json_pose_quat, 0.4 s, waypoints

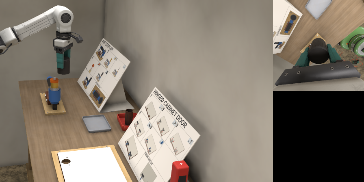R 784 243 267, 0 0 -100, -69 -72 0, 58. Base. Camera 243 -1468 909, 44 81 -39, 89 -45 7
{"arm": {"position": [0.784, 0.243, 0.267], "rotation": [0.001, -0.928, 0.372, -0.001], "gripper": 0.058}, "base": [0.000, 0.000, 0.000]}

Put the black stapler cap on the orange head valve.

{"arm": {"position": [0.752, 0.287, 0.238], "rotation": [0.001, -0.986, 0.167, -0.001], "gripper": 0.048}}
